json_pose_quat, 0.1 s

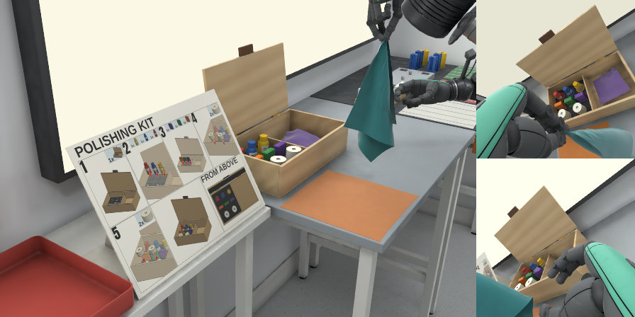R 468 -193 975, 18 97 -17, 98 -18 2, 35, tips 15 22 124, 24 72 125, 6 72 125, -10 41 66, -21 39 59. L 490 -14 1176, -3 7 -100, -97 -25 1, 0, tips 14 -40 125, 24 -48 125, 6 -50 125, -10 -43 56, -22 -42 51. Base. Camera 36 1218 1439, 53 -74 -42, -81 -58 0
{"right": {"position": [0.468, -0.193, 0.975], "rotation": [0.407, -0.583, -0.495, -0.500], "gripper": 0.035, "thumb": [0.015, 0.022, 0.124], "index": [0.024, 0.072, 0.125], "middle": [0.006, 0.072, 0.125], "ring": [-0.010, 0.041, 0.066], "little": [-0.021, 0.039, 0.059]}, "left": {"position": [0.490, -0.014, 1.176], "rotation": [0.016, -0.789, 0.613, 0.033], "gripper": 0.000, "thumb": [0.014, -0.040, 0.125], "index": [0.024, -0.048, 0.125], "middle": [0.006, -0.050, 0.125], "ring": [-0.010, -0.043, 0.056], "little": [-0.022, -0.042, 0.051]}, "base": [0.000, 0.000, 0.000]}

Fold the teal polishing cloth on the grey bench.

{"right": {"position": [0.466, -0.187, 0.974], "rotation": [0.392, -0.594, -0.472, -0.520], "gripper": 0.036, "thumb": [0.015, 0.023, 0.124], "little": [-0.021, 0.040, 0.059]}, "left": {"position": [0.492, -0.013, 1.176], "rotation": [-0.014, -0.820, 0.571, 0.016], "thumb": [0.016, -0.051, 0.121], "index": [0.022, -0.044, 0.124], "middle": [0.006, -0.045, 0.123], "little": [-0.021, -0.041, 0.051]}}
